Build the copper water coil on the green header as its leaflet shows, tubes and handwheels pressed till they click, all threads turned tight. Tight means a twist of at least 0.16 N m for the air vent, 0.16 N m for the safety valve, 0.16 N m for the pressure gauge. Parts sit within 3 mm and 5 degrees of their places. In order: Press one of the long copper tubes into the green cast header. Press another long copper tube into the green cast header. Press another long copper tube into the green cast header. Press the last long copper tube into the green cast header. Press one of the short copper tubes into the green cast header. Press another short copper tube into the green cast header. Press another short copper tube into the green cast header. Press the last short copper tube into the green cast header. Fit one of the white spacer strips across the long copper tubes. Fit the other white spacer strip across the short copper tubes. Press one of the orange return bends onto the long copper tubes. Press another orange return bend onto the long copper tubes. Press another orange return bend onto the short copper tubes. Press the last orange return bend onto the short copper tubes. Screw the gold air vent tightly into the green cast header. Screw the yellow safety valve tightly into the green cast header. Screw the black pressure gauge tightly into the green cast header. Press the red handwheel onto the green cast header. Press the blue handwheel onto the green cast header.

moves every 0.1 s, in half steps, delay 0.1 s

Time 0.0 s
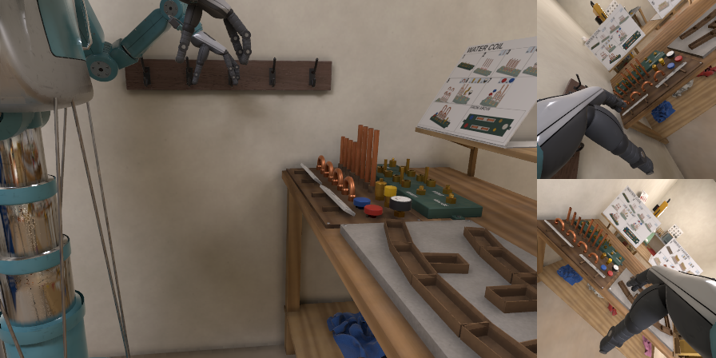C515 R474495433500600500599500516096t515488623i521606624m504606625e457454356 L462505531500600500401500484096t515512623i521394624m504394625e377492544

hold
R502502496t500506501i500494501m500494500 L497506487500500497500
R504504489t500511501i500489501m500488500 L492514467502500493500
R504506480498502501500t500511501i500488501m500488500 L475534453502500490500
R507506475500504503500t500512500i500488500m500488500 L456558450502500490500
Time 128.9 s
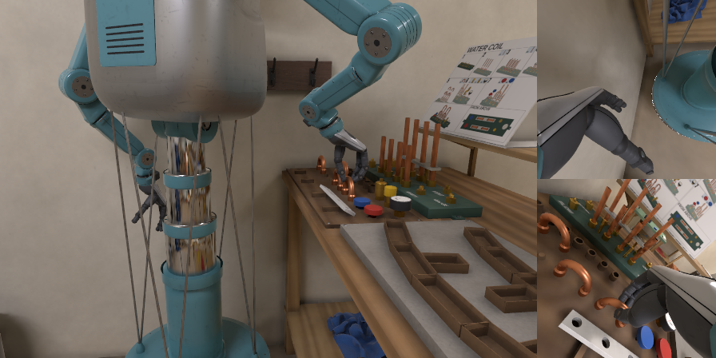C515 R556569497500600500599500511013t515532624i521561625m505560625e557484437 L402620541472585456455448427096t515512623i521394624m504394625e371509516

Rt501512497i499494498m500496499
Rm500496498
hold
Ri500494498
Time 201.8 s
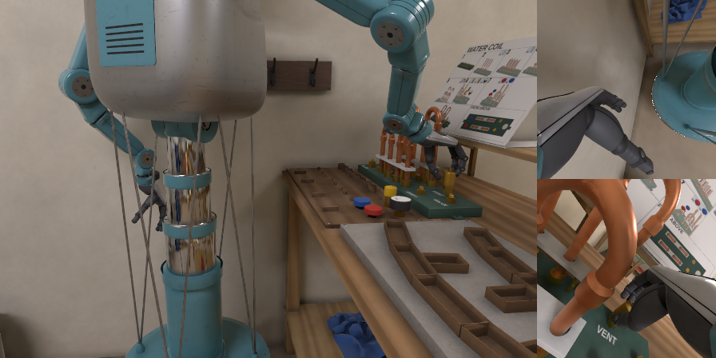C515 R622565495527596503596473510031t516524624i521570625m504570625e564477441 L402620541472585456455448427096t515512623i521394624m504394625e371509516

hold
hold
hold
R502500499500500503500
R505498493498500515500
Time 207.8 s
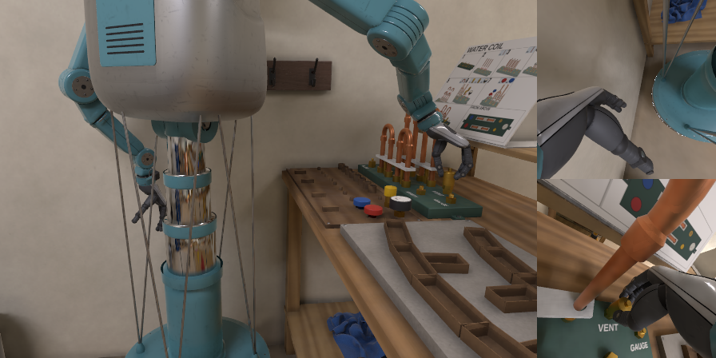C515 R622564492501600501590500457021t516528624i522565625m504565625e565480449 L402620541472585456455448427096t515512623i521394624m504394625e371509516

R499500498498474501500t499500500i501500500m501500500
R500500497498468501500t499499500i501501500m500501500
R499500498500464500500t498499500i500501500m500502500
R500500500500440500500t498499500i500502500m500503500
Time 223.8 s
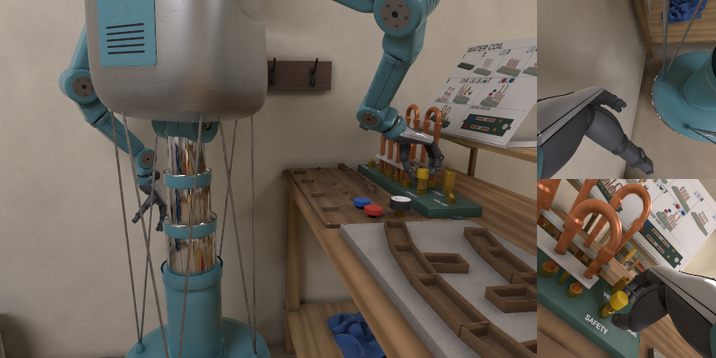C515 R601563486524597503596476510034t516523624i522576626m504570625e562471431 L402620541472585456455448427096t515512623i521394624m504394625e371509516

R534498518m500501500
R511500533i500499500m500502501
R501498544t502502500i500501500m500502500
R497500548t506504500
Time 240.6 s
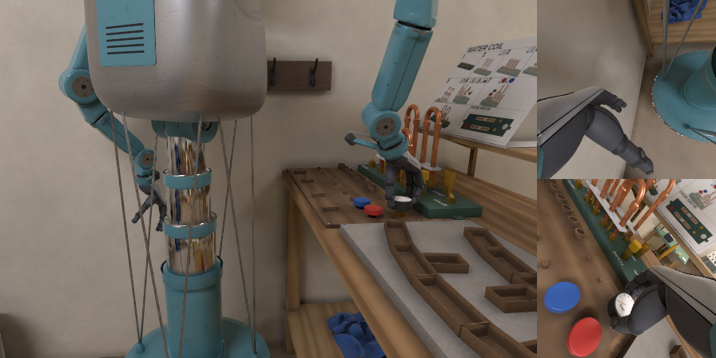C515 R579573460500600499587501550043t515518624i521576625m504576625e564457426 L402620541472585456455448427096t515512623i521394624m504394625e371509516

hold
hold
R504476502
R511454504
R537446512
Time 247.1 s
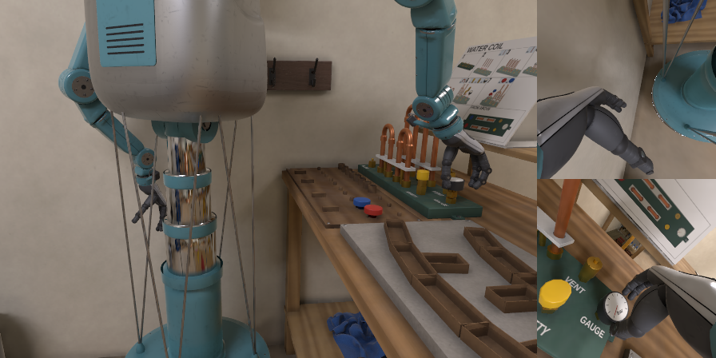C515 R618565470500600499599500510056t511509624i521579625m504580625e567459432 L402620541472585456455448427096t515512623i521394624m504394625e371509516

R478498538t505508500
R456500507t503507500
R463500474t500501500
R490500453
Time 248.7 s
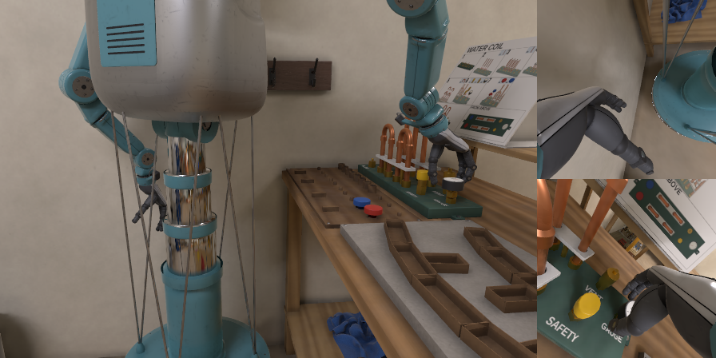C515 R613565478500600499599500510051t516514624i521580625m504580625e567462433 L402620541472585456455448428096t515512623i521394624m504394625e371509516

R500502439
R502504439m500492499
R522504462i499494500m500493500
R543502491i500493500m500498500
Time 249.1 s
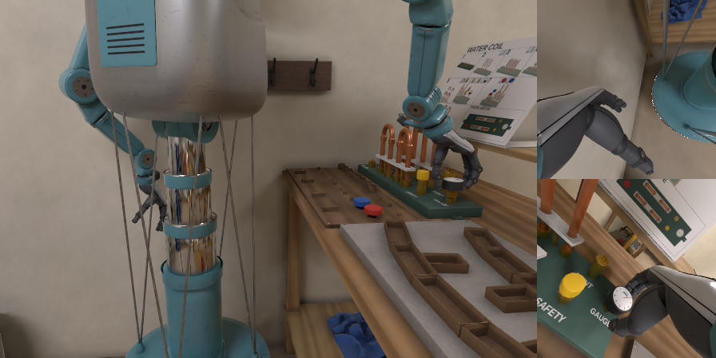C515 R613565468501600500599499510055t515513624i521586625m504581625e567456431 L402620541472585456455448427096t515512623i521394624m504394625e371509516

R535500525m500501500
R508500546i500500501m500502500
R496498559i500501500
R495498561t505505500
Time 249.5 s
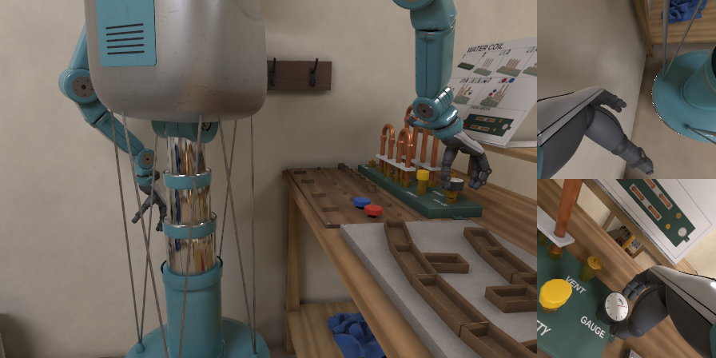C515 R618565470500600499599500510056t511509624i521579625m504580625e567460432 L402620541472585456455448427096t515512623i521394624m504394625e371509516

R478500538t505508500
R457502506t503506500
R465500472t500501500
R490500453
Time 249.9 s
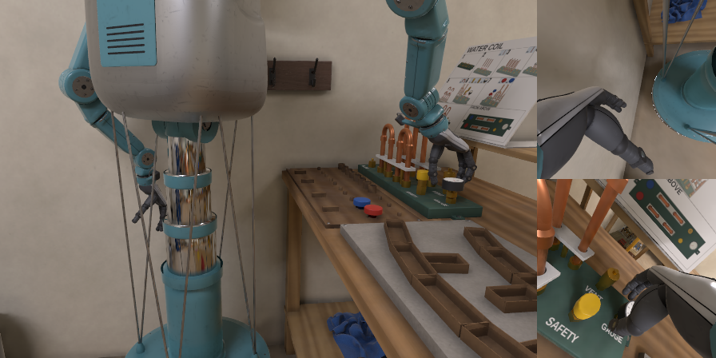C515 R613565478500600499599500510051t516514624i521580625m504580625e567462433 L402620541472585456455448428096t515512623i521394624m504394625e371509516

R501502441
R499502442t499499500m499492499
R506502468i499495500m500494499
R519502497i499493500m500499500
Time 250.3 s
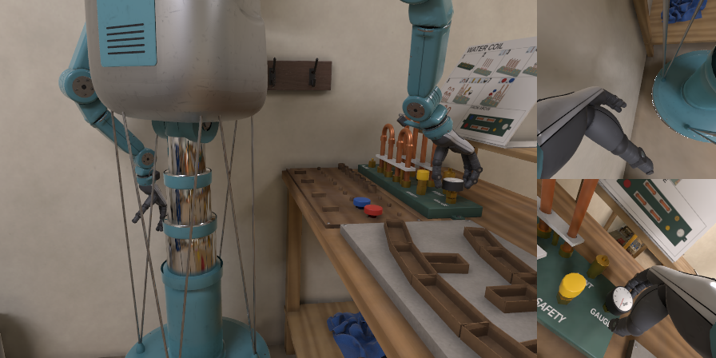C515 R613565468501600500599499510054t516514624i522586625m504581625e567457431 L402620541472585456455448427096t515512623i521394624m504394625e371509516

R516502510i499494500
Ri500498500
Rm500501500
Ri500501500
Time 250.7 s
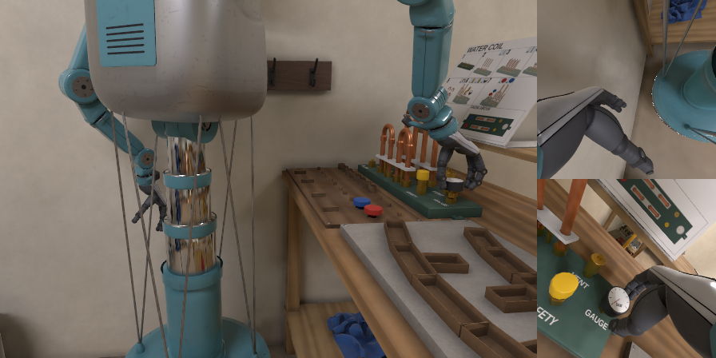C515 R615565468500600499599500510051t515513624i521579625m504580625e567458431 L402620541472585456455448428096t515512623i521394624m504394625e371509516

hold
Ri500501500
R502500499
R510498496
R522498491
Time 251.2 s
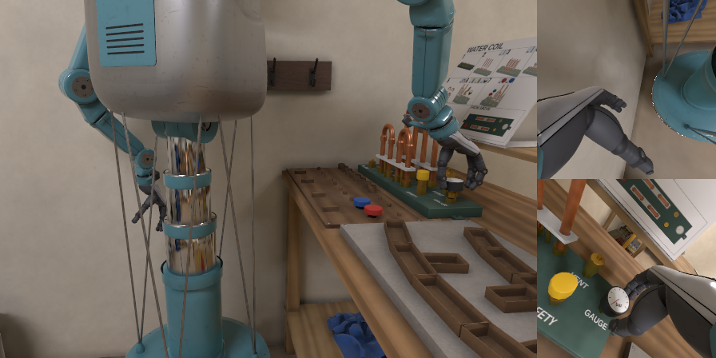C515 R616565468500600499599500510052t515513624i521580625m504580625e567458431 L402620541472585456455448427096t515512623i521394624m504394625e371509516

R521500503
R508500527
R497500551
R497500564t504503500
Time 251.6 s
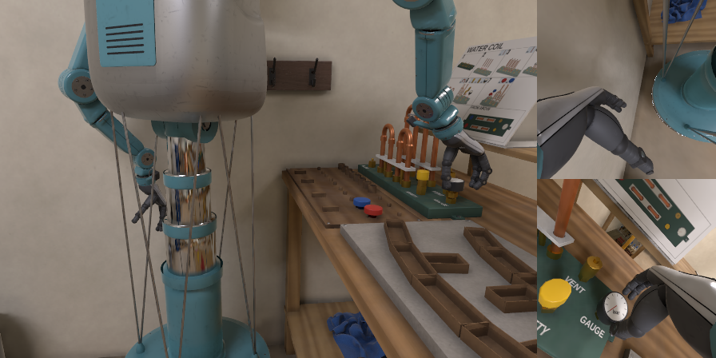C515 R618565470500600499599500510056t511509624i521580625m504580625e567459432 L402620540472585456455448427096t515512623i521394624m504394625e371509516

R487500552t506507500e502516514
R464500523t505509500
R457500490t501504500
R477500462t499500500
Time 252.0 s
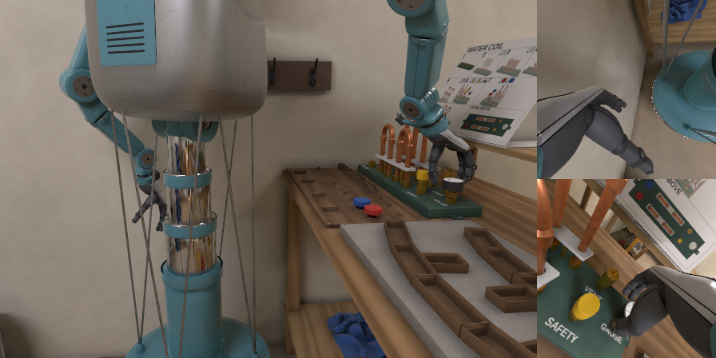C515 R613565478500600499599500510051t516514624i521580625m504580625e567462434 L402620541472585456455448427096t515512623i521394624m504394625e371508516

R498502446
R501502438m499493499
R509502450m500493499
R534502475i499493500
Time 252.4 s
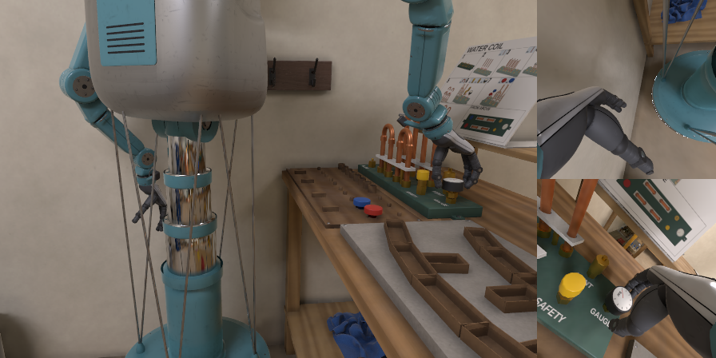C515 R613565468501600500599499510054t515514624i522586625m504581625e567457431 L402620541472585456455448427096t515512623i521394624m504394625e371509516

R542502508i499494500m500500501
R523500538i500499500m500501500
R501500552m500501500
R496498562
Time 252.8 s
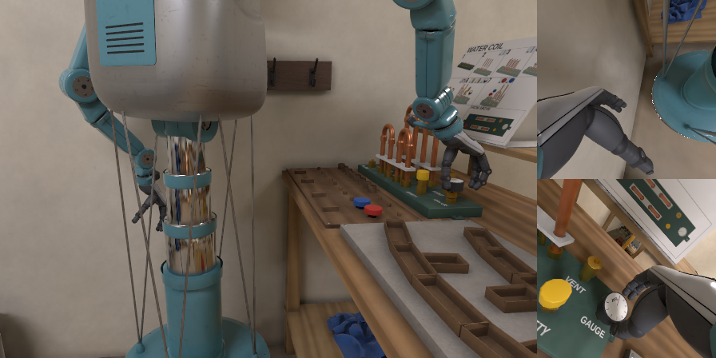C515 R618565470500600499599500510056t510509624i521579625m504580625e567459432 L402620541472585456455448427096t515512623i521394624m504394625e371509516

R488500550t506507501i500501500
R464500523t505508501
R457500490t502504500
R478498463t499500500
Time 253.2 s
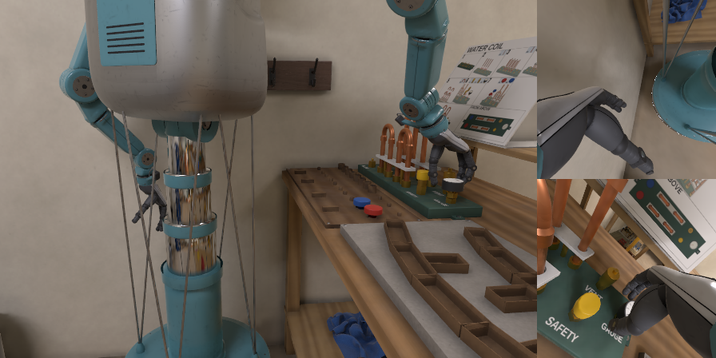C515 R613565478500600499599500510051t516514625i521580625m504580625e567462434 L402620541472585456455448428096t515512623i521394624m504394625e371509516

R498502446
R501504438m499493499
R510502448m499493499
R534502475i499493500
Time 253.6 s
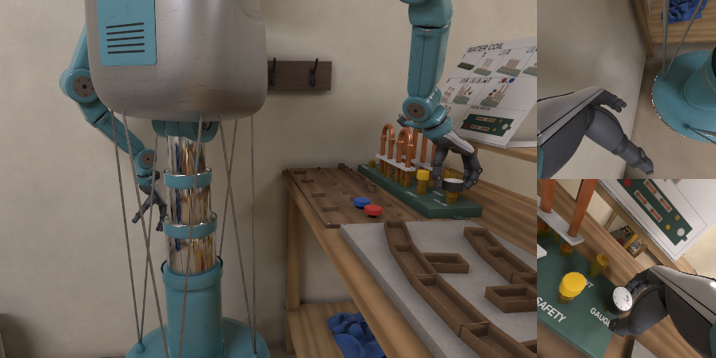C515 R613565468501600500599499510054t515514625i521586625m504581625e567457431 L402620541472585456455448427096t515512623i521394624m504394625e371509516

R542500508i500494500m500500501
R523500538i500499500
R501500552m500501500
R496498562t504503500
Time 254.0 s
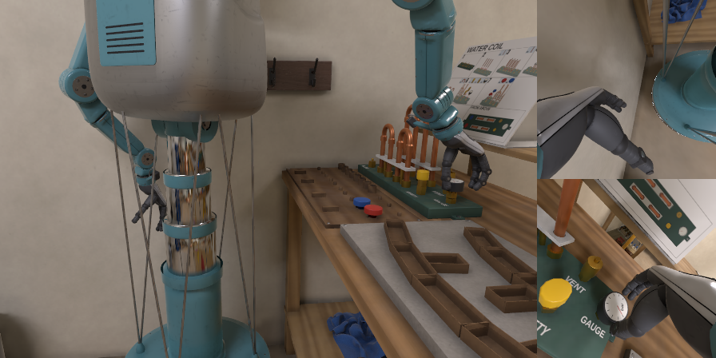C515 R618565470500600499599500510056t510509624i521579625m504580626e567459432 L402620541472585456455448427096t515512623i521394624m504394625e371509516

R488500550t506507500
R464500523t505508500
R457502490t502504500
R477500462t499500500
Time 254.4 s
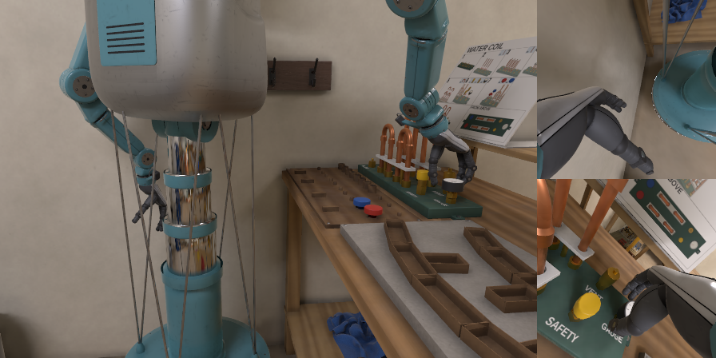C515 R613565478500600499599500510051t516514624i521580625m504580625e567462433 L402620541472585456455448428096t515512623i521394624m504394625e371509516

R498500446m500498500
R501502438m500493499
R510502448m500492499
R534502475i499493500m500497500
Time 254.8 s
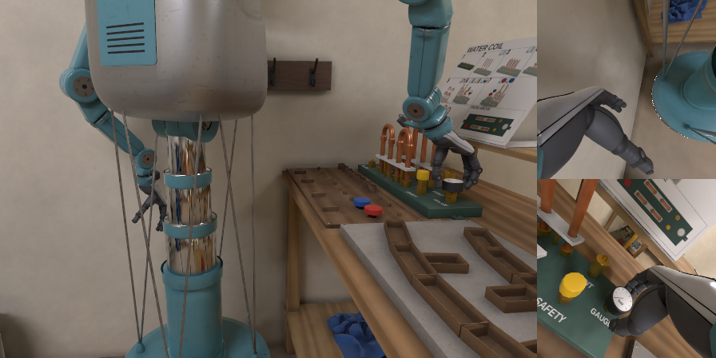C515 R613565468501600500599499510054t515514624i522586625m504581625e567457431 L402620541472585456455448427096t515512623i521394624m504394625e371509516

R542502508i500494500m500500501
R522500537i500499500m500501500
R501500552m500501500
R496498562t504503500
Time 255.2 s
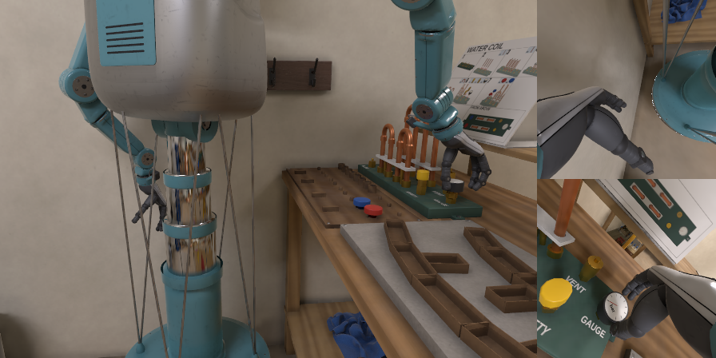C515 R618566470500600499599500510055t511509624i521579625m504580625e567460432 L402620541472585456455448427096t515512623i521394624m504394625e371509516

R488500550t506507500i500501500
R464500523t505508500
R457500490t502504500
R478498463t499500500
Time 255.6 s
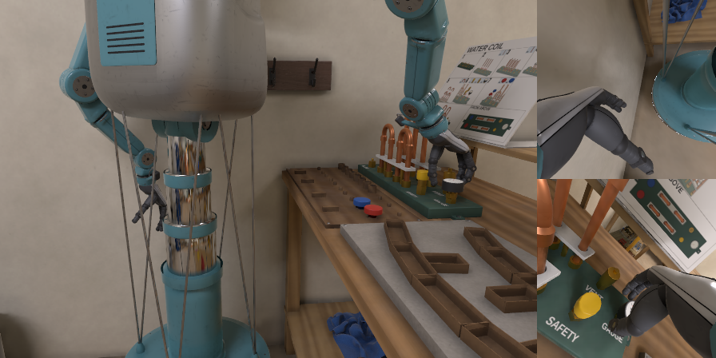C515 R613566478500600499599500510051t516514624i521580625m504580625e567463433 L402620541472585456455448428096t515512623i521394624m504394625e371509516

R498502446
R501504438m499493499
R510502448m499492499
R534502475i499493500m500496499
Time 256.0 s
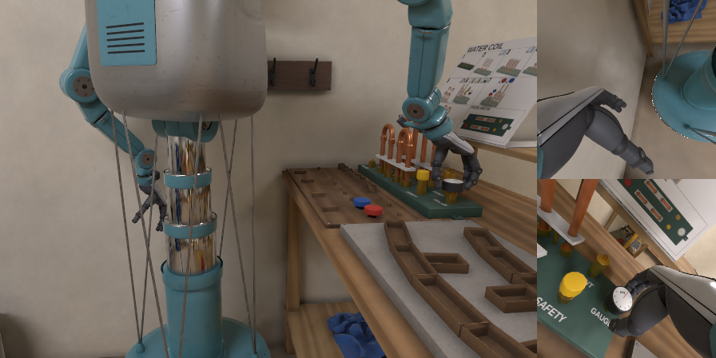C515 R613565468501600500599499510055t515514624i522586625m504581625e567458431 L402620541472585456455448427096t515512623i521394624m504394625e371509516

R542500508i499494500m500500499
R522500537i500499500m500502500
R501500552e503520516
R499498562t504503501e503524519
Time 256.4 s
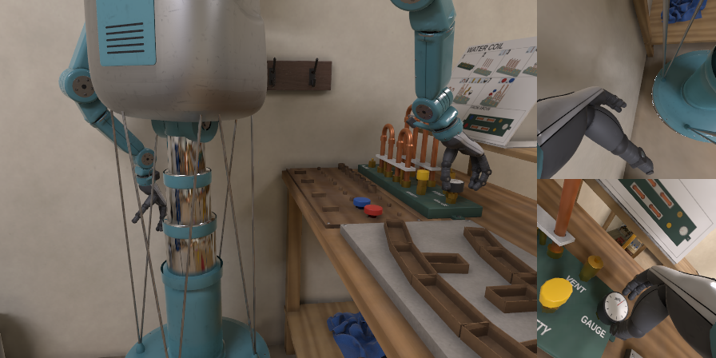C515 R618566470500600499599500510056t511509624i521579625m504580625e567460432 L402620541472585456455448427096t515512623i521394624m504394625e371509516

R488500550t506507501e502516511
R463500522t505508500
R455502489t502504500
R478498463t499500500
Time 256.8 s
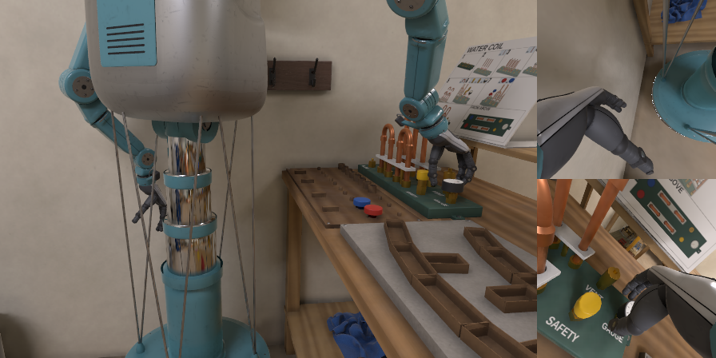C515 R613566478500600499599500510051t517514624i521580625m504581625e567462434 L402620541472585456455448428096t515512623i521394624m504394625e371509516

R498502446m500497500
R501504438m500493499
R510504448m500492499
R534502475i499493500m500497500
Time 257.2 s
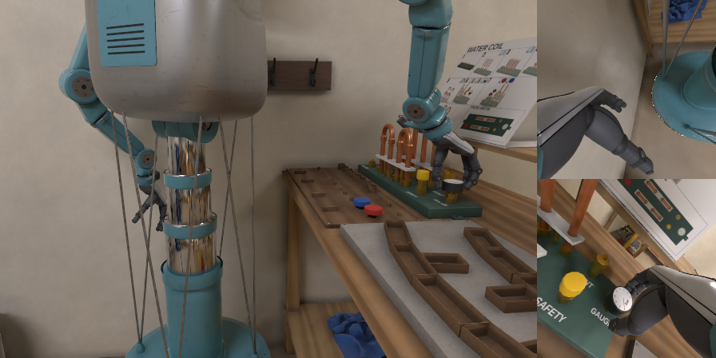C515 R613565468501600500599499510054t515514625i522586625m504581625e567457432 L402620541472585456455448428096t515512623i521394624m504394625e371509516

R542500508i499494500m500500501
R523500538i500499500m500501500
R501500552m500501500
R496498562t504503500
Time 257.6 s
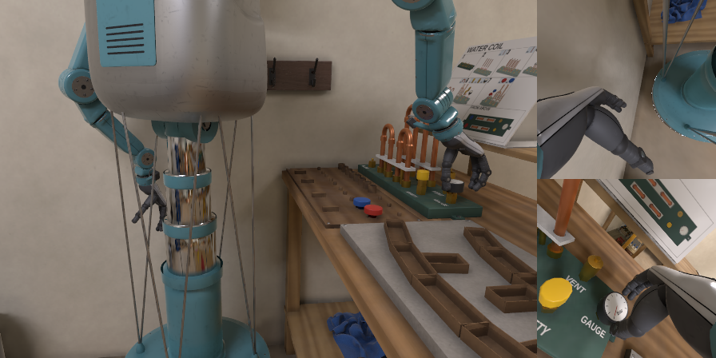C515 R618566470500600499599500510056t510509624i521579625m504580625e567460432 L402620541472585456455448427096t515512623i521394624m504394625e371509516

R496500546t506507500i500501500
R486500515t505509500
R478500493t502505500
Rt500501500
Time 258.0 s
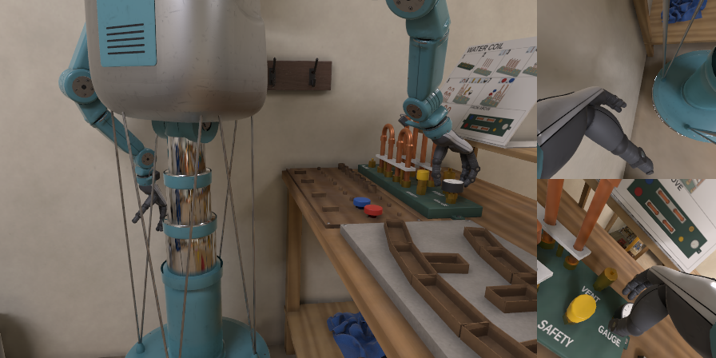C515 R616566477500600499599500510051t516514624i521580625m504580625e567463434 L402620541472585456455448428096t515512623i521394624m504394625e371509516

Rt499499500
R500502500501500502500t499498500
hold
Rt499499500
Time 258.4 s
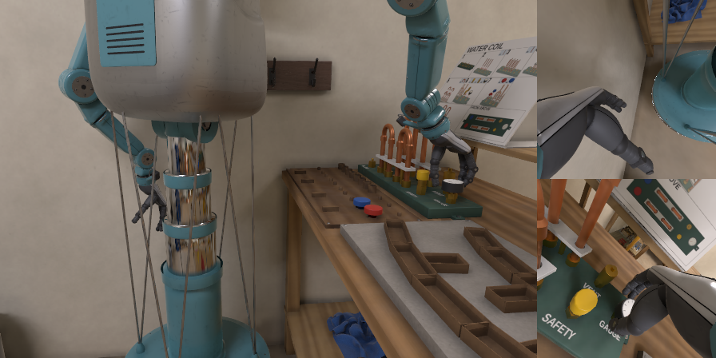C515 R615566476500600500599500510051t516514624i521580625m504580625e567462433 L402620541472585456455448428096t515512623i521394624m504394625e371509516

hold
hold
R502500499
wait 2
R501500492
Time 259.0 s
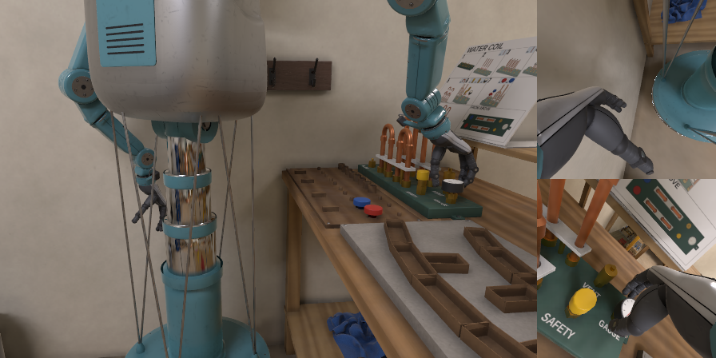C515 R615566476500600500599500510051t515514624i521580625m504580625e567462433 L402620541472585456455448427096t515512623i521394624m504394625e371509516

R502500485t500502500i500498500m500498500
R501500480t500507500i500496500
R500502482t500502500i500498500
R501500489t500507499i500495499m500497499
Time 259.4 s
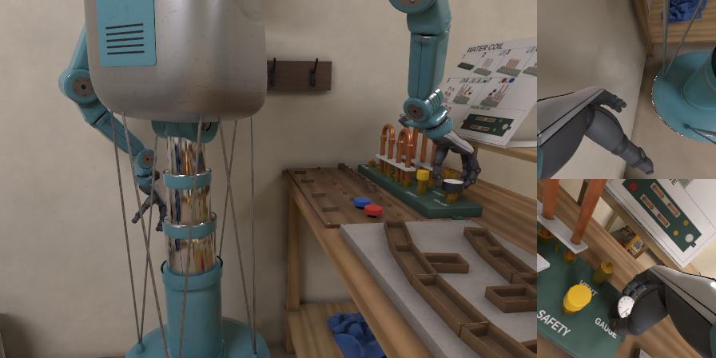C515 R615566473500600500599500510048t515515624i521578625m504579625e567460433 L402620541472585456455448427096t515512623i521394624m504394625e371509516

R502500496t500499500i500501500m500499500
Ri500501500
Rt499499500
hold
R500500500500506500500i500495500m500495500
R500500500500514500500
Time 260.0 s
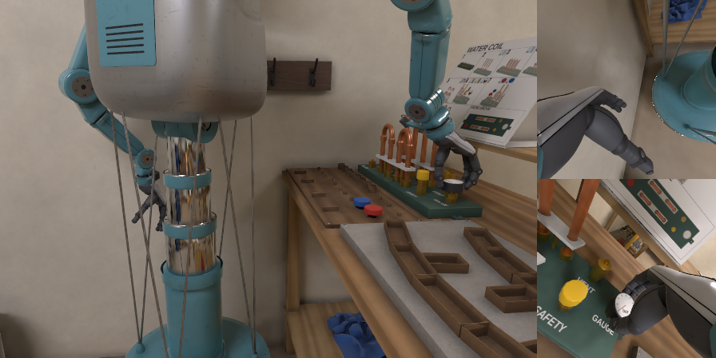C515 R615566472500600500599500510047t515515624i521578625m504578625e567460432 L402620541472585456455448427096t515512623i521394624m504394625e371509516

R500500500500528500500i500499500m500495500
R500500500500544500500t501508499i500497499m500499499
R498500501500554500500t502516498i499493499m500498499
R498500501500558500500t503521496i499489498m500495498
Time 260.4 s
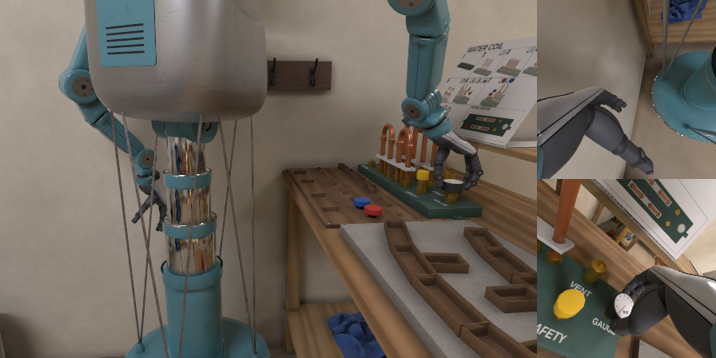C515 R615566472500600500600500491045t514515624i521576625m504575626e567462433 L402620541472585456455448427096t515512623i521394624m504394625e371509516

R500500500500552500500t504519497
R500500500500540500500t505519497i499487498m500492498
R500500500498526501500
R500500500498516501500
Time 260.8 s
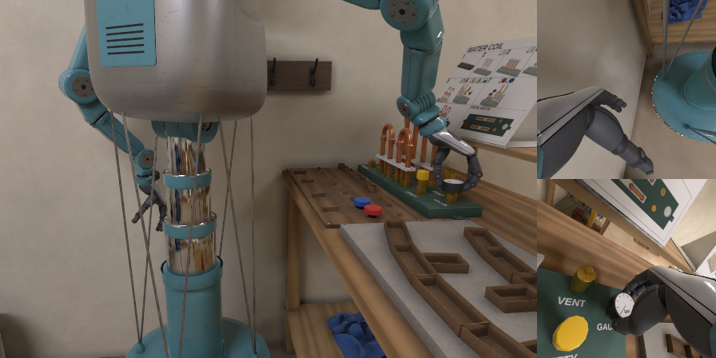C515 R615566472500600500590500457043t512518624i522576625m504576625e566468436 L402620541472585456455448427096t515512623i521394624m504394625e371509516

R500500500500496500500t507519497
hold
hold
hold
